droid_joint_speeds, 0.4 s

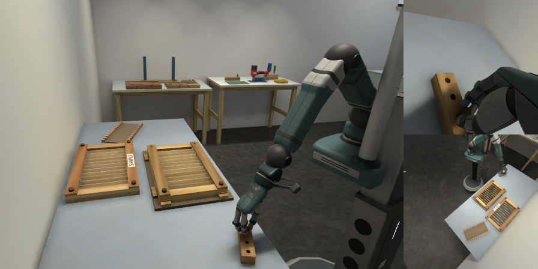R joints -92 44 104 -4 0, 29 596 54, 0 0 -100, -3 100 0, 10, tips 16 34 124, 24 59 125, 6 58 125. Torso joints 681. Base. Camera -440 1083 617, 78 -51 -37, -53 -85 5

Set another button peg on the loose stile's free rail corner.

[0.00, -0.13, 0.02, 0.10, 0.00, 1.00, -0.001, -0.003, 0.001, 0.000, 0.000, 0.000, 0.000, 0.000, 0.000, 0.000, 0.000, 0.000, 0.000]
